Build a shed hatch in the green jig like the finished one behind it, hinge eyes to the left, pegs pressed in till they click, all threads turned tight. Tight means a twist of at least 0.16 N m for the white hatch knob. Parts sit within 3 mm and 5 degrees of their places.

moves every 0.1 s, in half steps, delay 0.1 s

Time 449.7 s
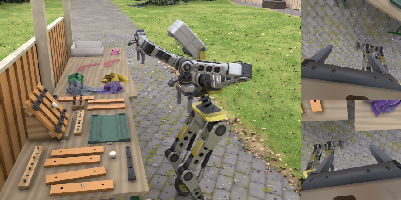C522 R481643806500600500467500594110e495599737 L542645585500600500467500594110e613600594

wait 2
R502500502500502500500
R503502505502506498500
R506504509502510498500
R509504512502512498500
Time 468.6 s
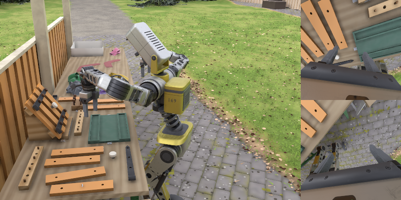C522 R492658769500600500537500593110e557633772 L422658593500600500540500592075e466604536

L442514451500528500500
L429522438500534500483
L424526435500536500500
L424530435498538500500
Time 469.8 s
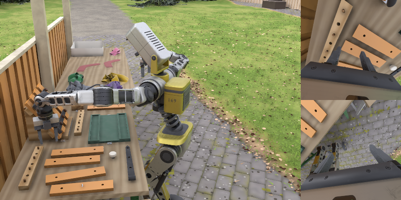C522 R492658769500600500537500593110e557633772 L375681553501600501593499536058e445614543

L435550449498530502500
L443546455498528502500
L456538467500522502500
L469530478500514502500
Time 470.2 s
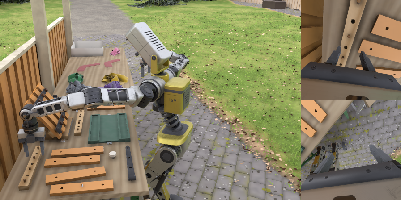C522 R492658769500600500537500593110e557633772 L364692543501600500599499517058e433621553

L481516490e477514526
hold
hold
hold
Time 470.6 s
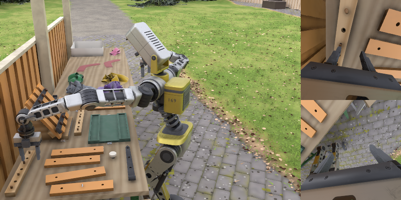C522 R492658769500600500537500593110e557633772 L361693542500600500599500514058e430623557

L515484505
L533468509500498500500
L554464515500496500500
L570466519500494498500e575482432
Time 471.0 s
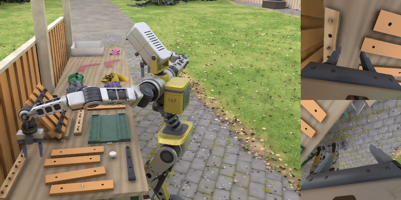C522 R492658769500600500537500593110e557633772 L368688543500600500599500516058e438616549

L568470522500494500500e574498436
L558476520500496500500e561510452
L551478517500496498500e551524460
L550478513500496498500e545538463
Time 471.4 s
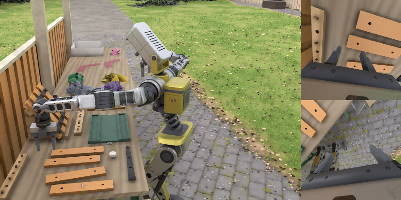C522 R492658769500600500537500593110e557633772 L380683547499600500598501519058e450617539

L545480510502496500500e537538471
L538484512e527524482
L531484512500498498500
L531484512
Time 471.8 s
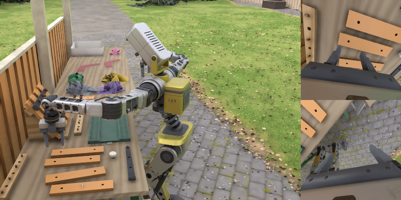C522 R492658769500600500537500593110e557634772 L390679551500600500598500521058e460624532

L535484509500496500500
L535484509
L553476517500496500500
L579464523500494500500
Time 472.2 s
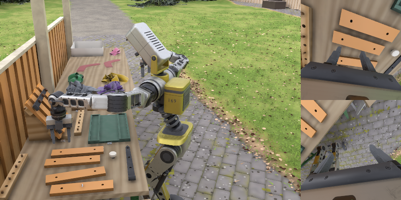C522 R492658769500600500537500593110e557634772 L397675553500600500597500523058e465617532

L594458526502492500500
L597462530502492498500
L599476529500492498500
L601490531500492498500
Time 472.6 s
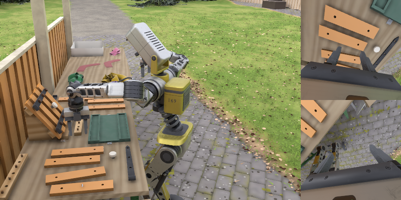C522 R492658769500600500537500593110e557634772 L421667559500600499595500530058e487601533

L594502528502494500500e582472517
L581512525502494500500e570490511
L562520519e551516499
L542524513500498498500e531530491
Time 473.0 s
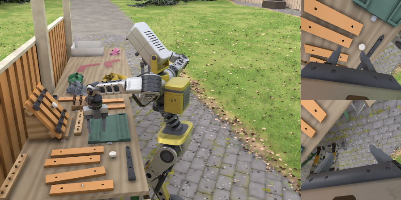C522 R492658769500600500537500593110e557633772 L439669565500600500594500534058e503599535

L522516507500498498500e513520493
Le503508495
hold
hold
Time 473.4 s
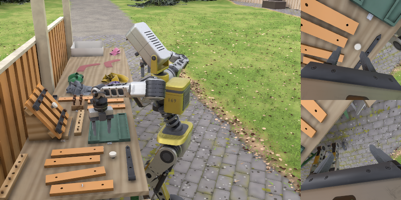C522 R492658769500600500537500593110e557633772 L442671566500600500594500535058e505602534

hold
B500500496
B499500489
B499500480
B498500470
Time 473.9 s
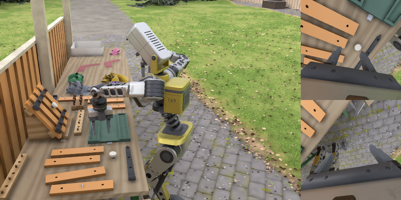C522 R495658770500600500540500592110e562633771 L440671567500600500594500533058e501602534

L498500500 B498500461
R502500500 B497500454
B497500447
R502500500 L500500502 B496500440
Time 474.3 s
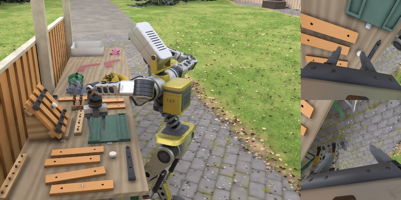C522 R512658772500600500551500586110e580633764 L431671578501600500598499521058e487602538

B496500434
B496501429
B496501425
R500500500 B495500423
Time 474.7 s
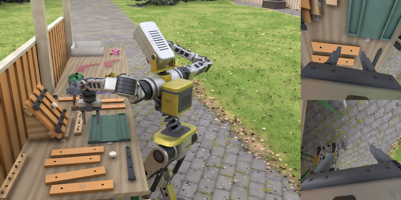C522 R540658770500600500568500574110e606633747 L421671598501600500600499500058e465602547

B495500422
R502500502 B495500421
B496501421
B496501422
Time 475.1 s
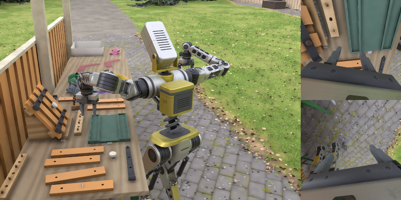C522 R572658761500600500584500555110e630633723 L414671623501600500597499475058e445602563

B496500425
B496500430
B496500435
B496500440
